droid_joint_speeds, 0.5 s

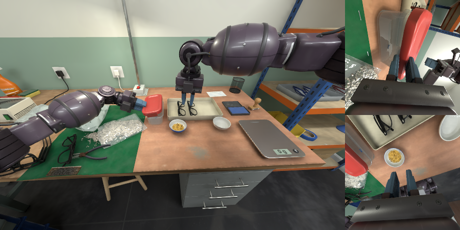R joints 130 58 -83 96 -82 86 82, 750 -86 168, 1 0 -100, -28 -96 0, 20. L joints 90 55 -46 70 132 -62 12, 848 123 81, 1 -92 -40, 0 -40 92, 19. Torso joints 70. Camera 348 -4 412, 78 -4 -62, -5 -100 0

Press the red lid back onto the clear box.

[0.00, 0.00, 0.00, 0.00, 0.00, 0.00, 0.00, 0.79, 0.00, 0.00, 0.00, 0.00, 0.00, 0.00, 0.00, 1.00, 0.000]
